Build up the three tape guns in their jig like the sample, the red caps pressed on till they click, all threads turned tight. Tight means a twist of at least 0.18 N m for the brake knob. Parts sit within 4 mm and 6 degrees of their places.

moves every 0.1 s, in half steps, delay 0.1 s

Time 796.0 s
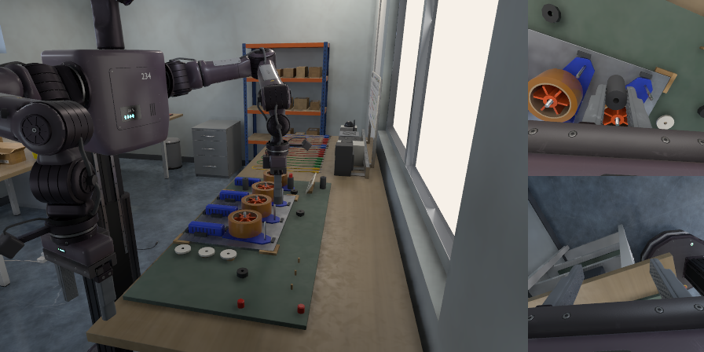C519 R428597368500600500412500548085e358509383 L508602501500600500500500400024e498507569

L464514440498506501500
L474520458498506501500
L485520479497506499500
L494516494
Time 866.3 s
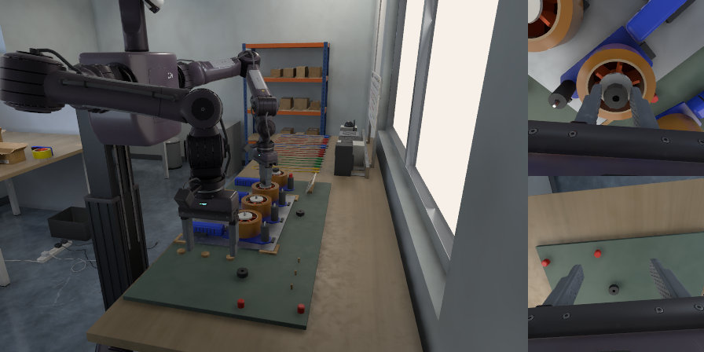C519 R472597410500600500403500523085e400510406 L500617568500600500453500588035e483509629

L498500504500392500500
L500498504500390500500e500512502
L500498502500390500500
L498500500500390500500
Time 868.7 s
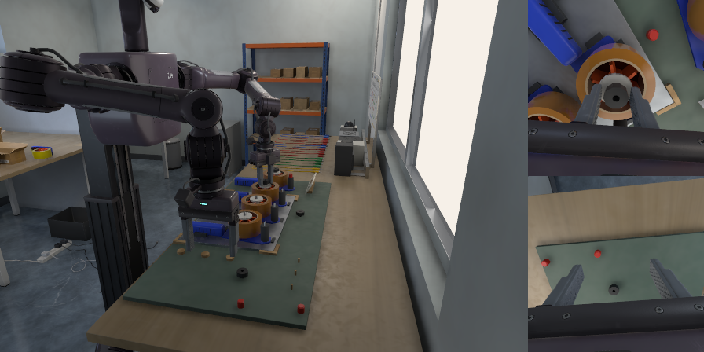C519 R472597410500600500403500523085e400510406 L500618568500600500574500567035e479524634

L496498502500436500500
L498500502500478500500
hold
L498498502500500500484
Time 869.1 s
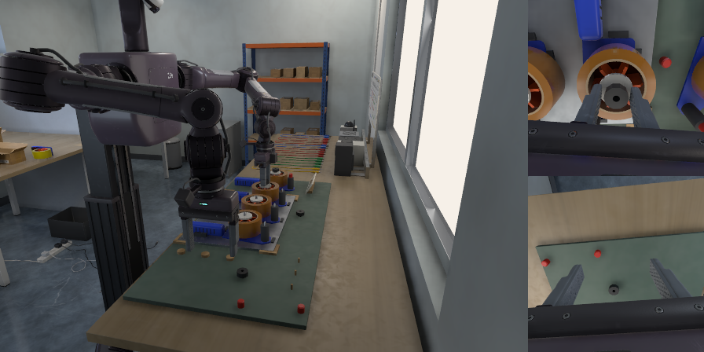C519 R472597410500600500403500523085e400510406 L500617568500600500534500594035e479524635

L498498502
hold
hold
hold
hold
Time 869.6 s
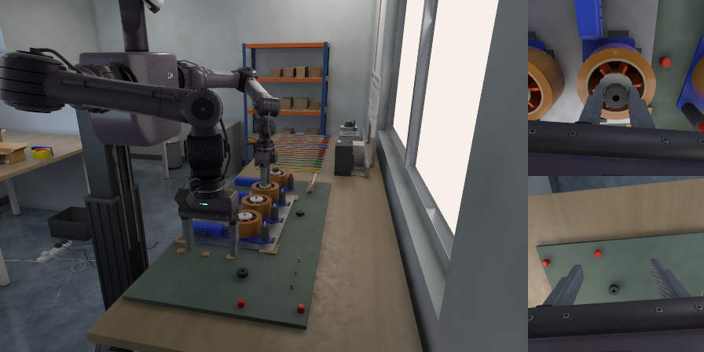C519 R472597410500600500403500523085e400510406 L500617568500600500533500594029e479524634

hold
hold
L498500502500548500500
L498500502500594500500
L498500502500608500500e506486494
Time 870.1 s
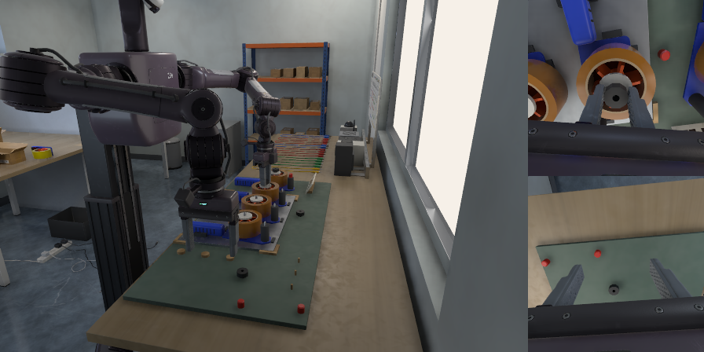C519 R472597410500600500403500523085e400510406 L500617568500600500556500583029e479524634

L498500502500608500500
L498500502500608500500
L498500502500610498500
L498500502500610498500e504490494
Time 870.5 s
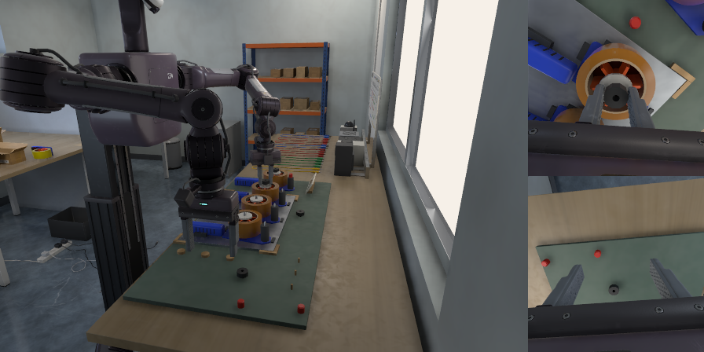C519 R472597410500600500403500523085e400510406 L500617568500600500597500525029e480522634

L498500502500608500500
L498500502500610500500
L498500502500610498500e506482492
L500500502500610498500
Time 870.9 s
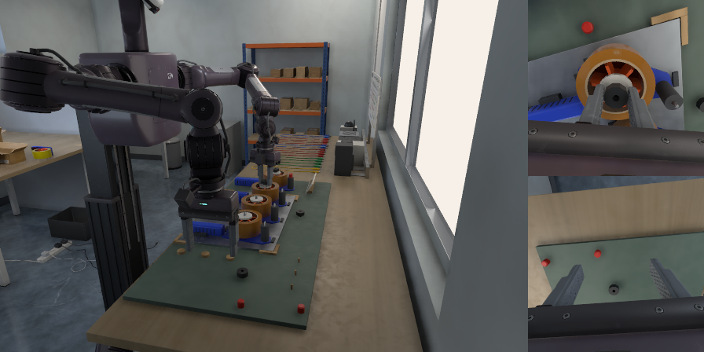C519 R472597410500600500403500523085e400510406 L500617568500600500577500436029e480520633

L500500502500610500500
L500500502500608500500
L500500502500608498500
L500500502500610498500e504484494
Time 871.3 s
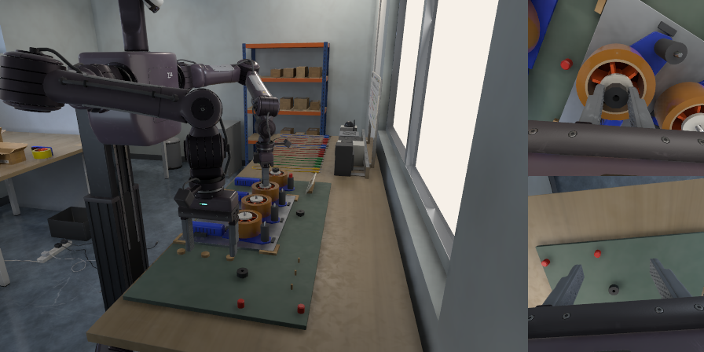C519 R472597410500600500403500523085e400510406 L500618568500600500504500400029e481517632

L500500502500610500500
L500500500500608500500
L500500500500610498500e506486490
L500500500500610500500
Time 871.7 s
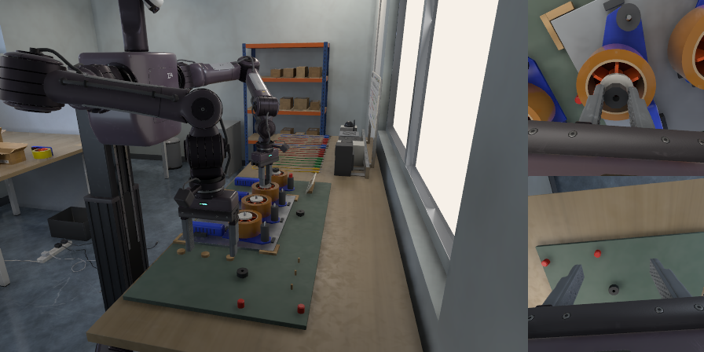C519 R472597410500600500403500523085e400510406 L500618568500600500436500423029e482514631

L498500500500608500500e502500498
L498500500498610500500
L498500502500610500500
L498500500500610500500e502500500
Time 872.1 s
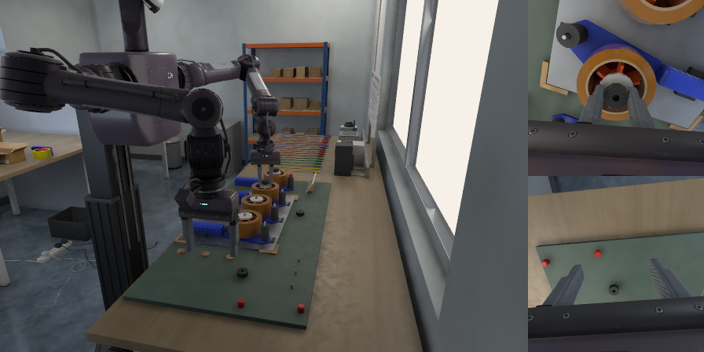C519 R472597410500600500403500523085e400510406 L500618568500600500400500507029e482512630

L498500500500608500500
L498500500500608500500
L498500502500602500510
L498500502500564500507
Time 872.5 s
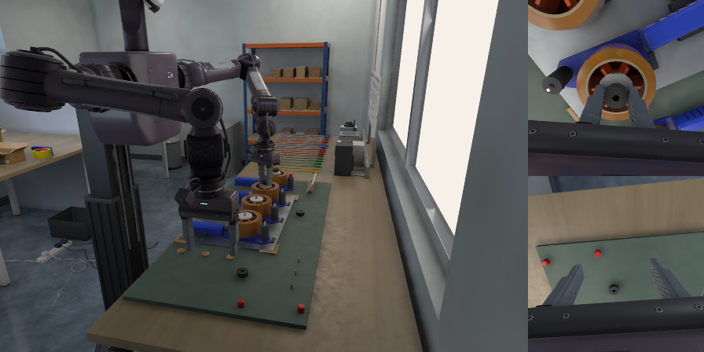C519 R472597410500600500403500523085e400510406 L500618568500600500430500571029e482511630

hold
hold
L498500502500500500500
hold
hold
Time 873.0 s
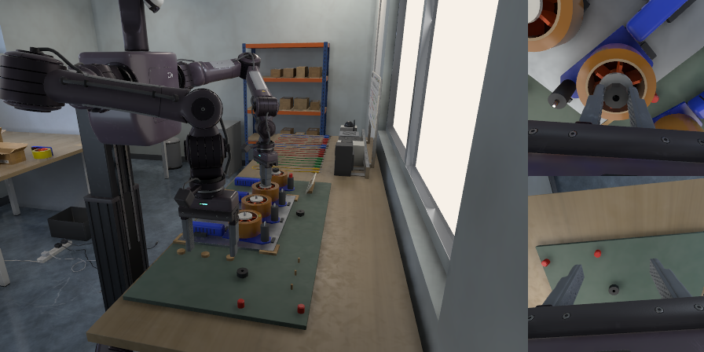C519 R472597410500600500403500523085e400510406 L500618568500600500453500588029e482510629

hold
hold
L498498502
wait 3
L498500502500454500500
L498500502498408500500
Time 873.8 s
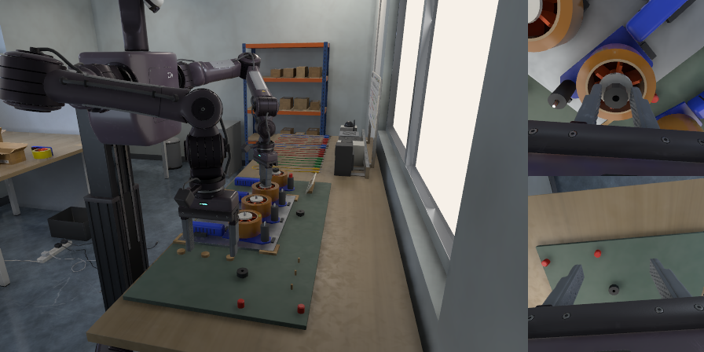C519 R472597410500600500403500523085e400510406 L500618568500600500453500588036e482510629

L498498502498392500500
L498498502500390500500
L500500500500390500500e502510498
L498500502500390500500
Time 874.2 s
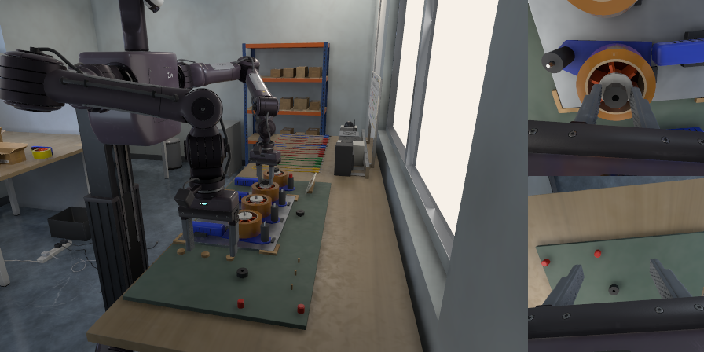C519 R472597410500600500403500523085e400510406 L500618568500600500405500531036e481514631

L498498502500392500500
L498500502500392500500
L498500502500390500500
Re508498502 L498500502500390500500e500510500
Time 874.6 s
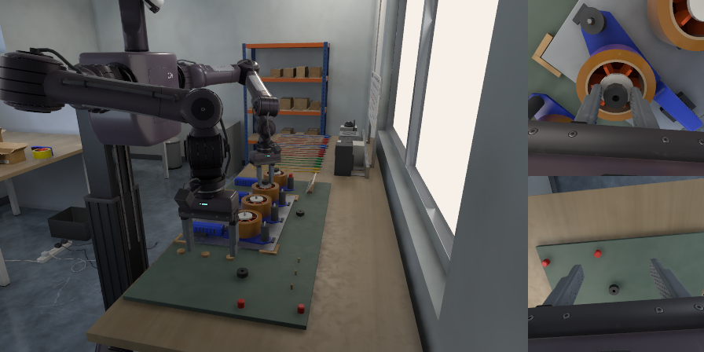C519 R472597410500600500403500523085e400510406 L500618568500600500413500450036e481517632

L498498502500392500500
L498498500500390500500
L498500502500390500500
L500500502500392500500e502508498
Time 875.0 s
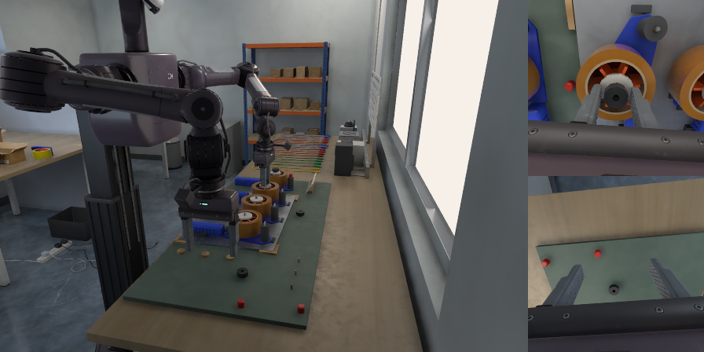C519 R472597410500600500403500523085e400510406 L500618568500600500480500402036e480520633

L500498502500392500500
L498498502500390500500
L496500502500390500500
L498500502500390500500e500508500
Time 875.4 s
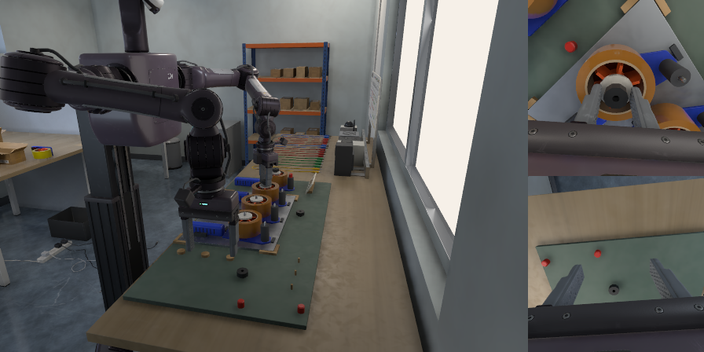C519 R472597410500600500403500523085e400510406 L500618568500600500559500419036e480522634

L498500500500392500500
L498500500500392500500
L498500502500392500500
L498498502500390500500e502496500
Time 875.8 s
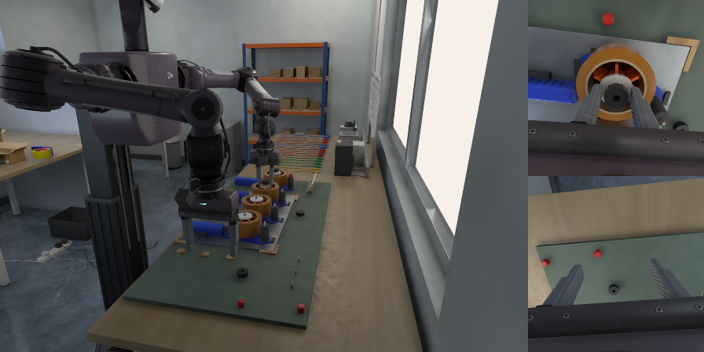C519 R472597410500600500403500523085e400510406 L500618568500600500599500490036e479525634

L498498502500390500500e506484496
L500498500500392500500
L498498500498392500500
L498500502498398500500
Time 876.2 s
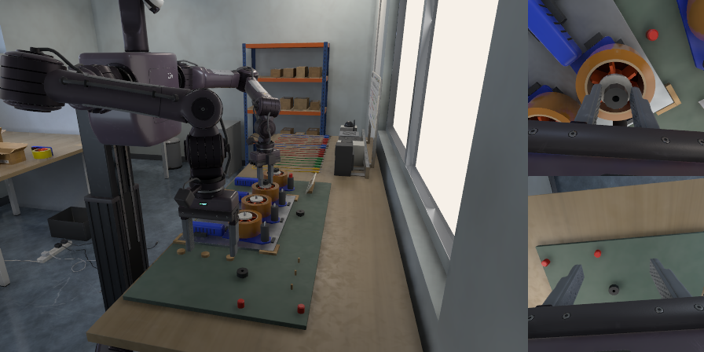C519 R472597410500600500403500523085e400510406 L500618568500600500574500567036e480524634

L498500504500436500500
hold
L498500500500498500500
L498500500500500500484
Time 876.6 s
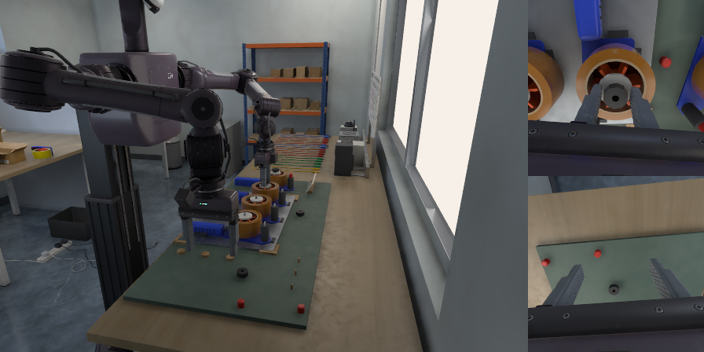C519 R472597410500600500403500523085e400510406 L500618568500600500534500594036e479526635

hold
hold
hold
hold
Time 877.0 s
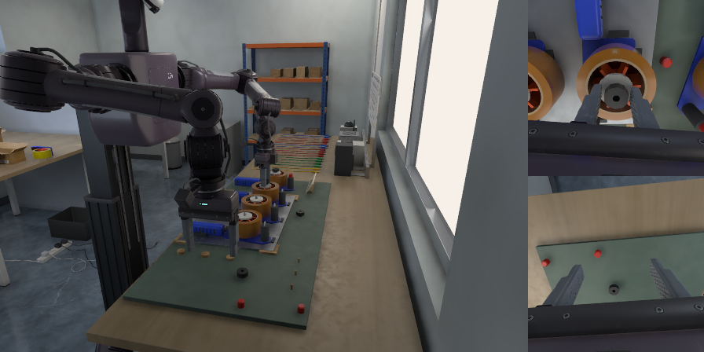C519 R472597410500600500403500523085e400510406 L500618568500600500534500594031e479526635

hold
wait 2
L498498502500548500500e504492496
L498498502500594500500
L498498502500608500500e506484494
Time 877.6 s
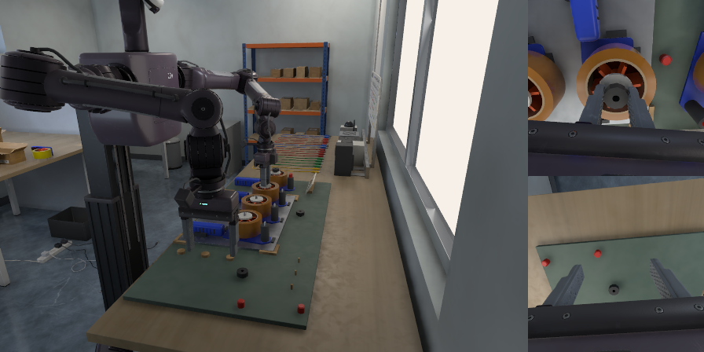C519 R472597410500600500403500523085e400510406 L500618568500600500547500588029e479526635

L498498502500608500500
L498498502500610500500
L498498502500610500500
L498498502500610500500
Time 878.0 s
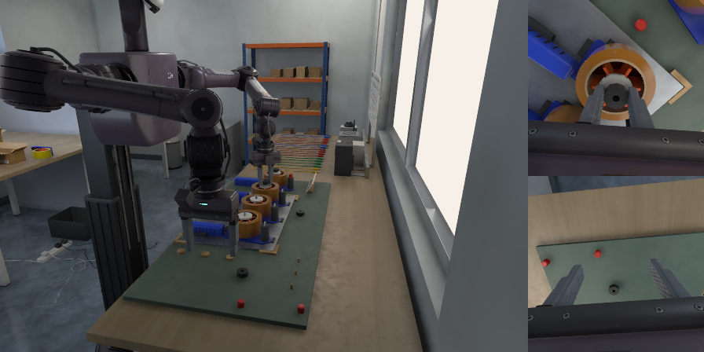C519 R472597410500600500403500523085e400510406 L500618568500600500597500525029e480523634

L498498502500610500500e506484494
L498498502500608500500
L498498502500608500500
L498498502500610498500
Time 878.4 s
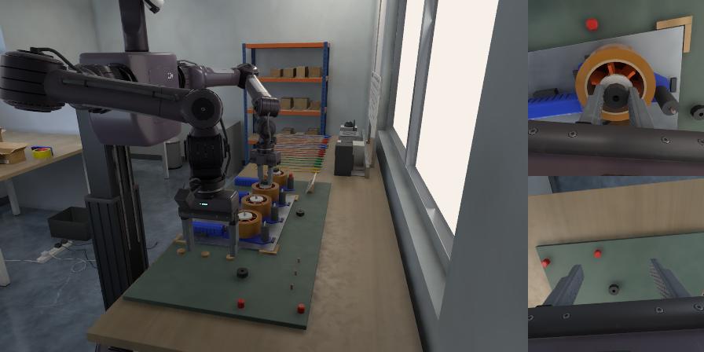C519 R472597410500600500403500523085e400510406 L500618568500600500583500445029e480521633

L498498502500610498500e506486492
L498498502500610500500
L498498502500608500500
L498498502500608498500e504486494
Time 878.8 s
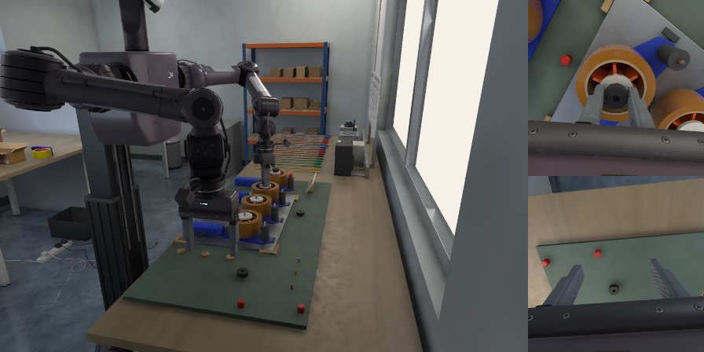C519 R472597410500600500403500523085e400510406 L500618568500600500514500401029e481518633

L498498502500610498500
L498498502500610500500
L498498502500610500500e506484490
L498498502500608500500
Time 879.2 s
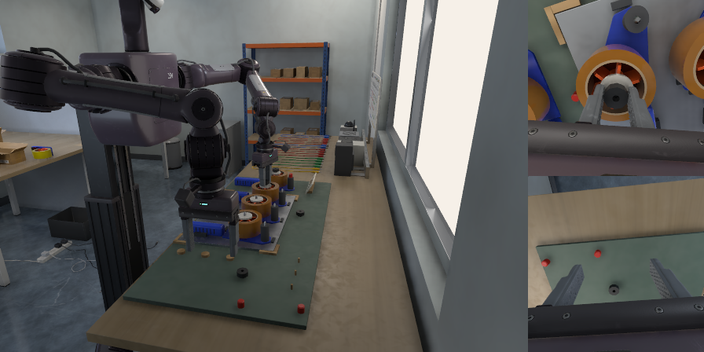C519 R472597410500600500403500523085e400510406 L500618568500600500436500423029e481515632

L498498502500608500500
L498498502500610500500
L498498502500610500500e502498498
L498498502500610498500
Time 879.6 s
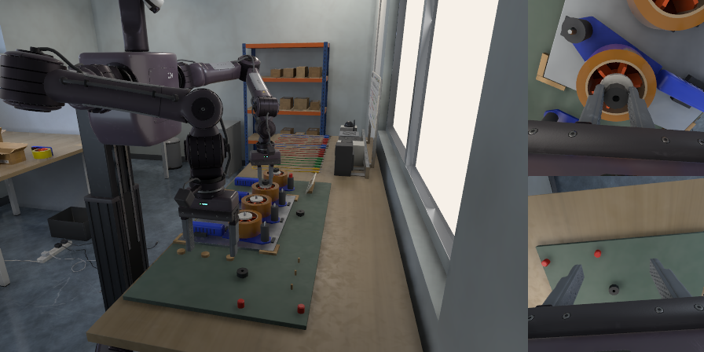C519 R472597410500600500403500523085e400510406 L500618568500600500401500485029e482512630

L498498502500610498500
L498498500500610500500
L498498502500602500510
L498498502500562498507
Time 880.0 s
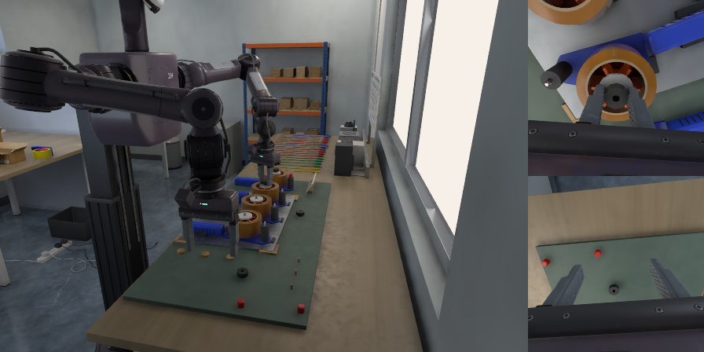C519 R472597410500600500403500523085e400510406 L500618568500600500430500572029e482511630

L498498502500522500500
hold
hold
hold
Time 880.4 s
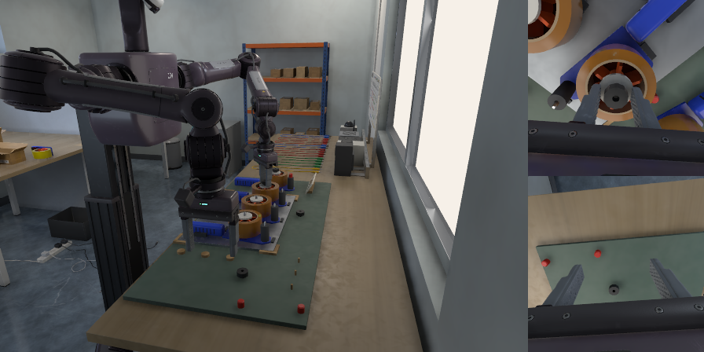C519 R472597410500600500403500523085e400510406 L500618568500600500453500588037e482510629

hold
hold
L498500502500452498500
L498500502500406500500e500512502
L498500502498392500500
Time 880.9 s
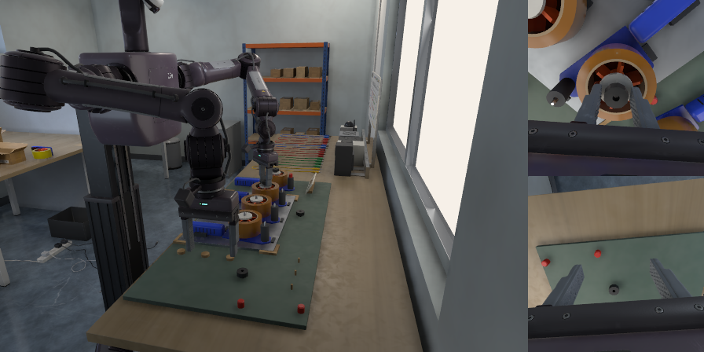C519 R472597410500600500403500523085e400510406 L500618568500600500449500586036e482511630

L498498500500392500500
L496500502500390500500e500510504
L500500502500390500500
L500500502500392500500
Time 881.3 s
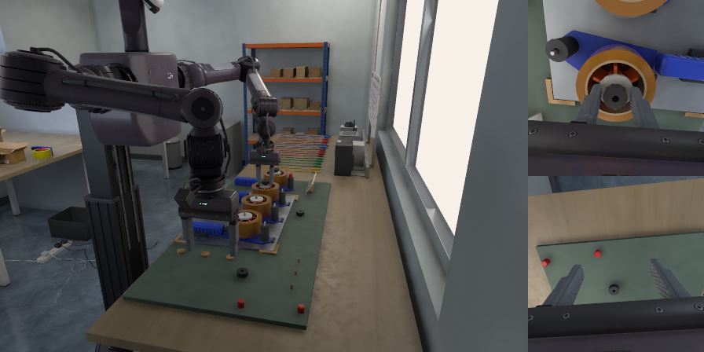C519 R472597410500600500403500523085e400510406 L500618568500600500402500521036e482514631

L498500502500390500500
L498498500500390500500
Re506496502 L498498502500392500500e500510502
Re504506500 L498498502500390498500
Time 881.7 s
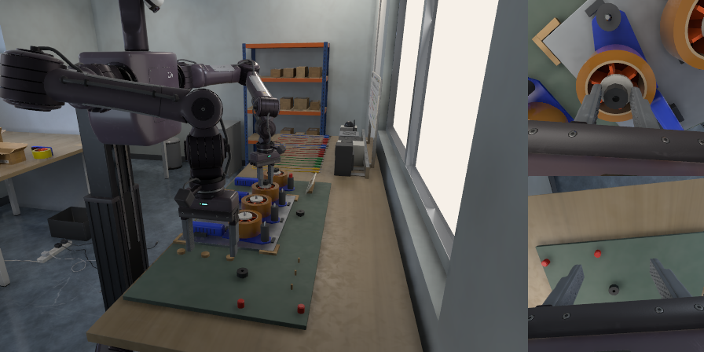C519 R472597410500600500403500523085e400509406 L500618568500600500426500433036e481517632

L498500502500390500500
L498500502500390500500
L498500502500392500500
L498498502500392500500e500506502
